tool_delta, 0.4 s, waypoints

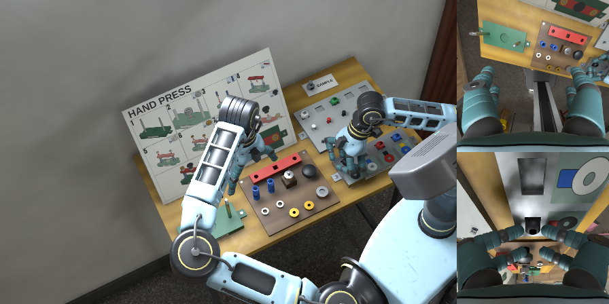R 152 1447 849, -33 93 -17, 44 -1 -90, 21, tips 19 -19 109, 19 18 109, -19 17 108, -19 -17 108. L -83 1214 717, 0 100 0, 77 0 64, 112, tips 19 66 131, 19 -66 131, -19 -66 131, -19 66 131. Base. Camera 1458, -9 84 53, 99 11 0

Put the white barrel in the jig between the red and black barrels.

R490479480500500500506t500498500i500503500m500504501r500497500 L500500500500500500500 B500500500
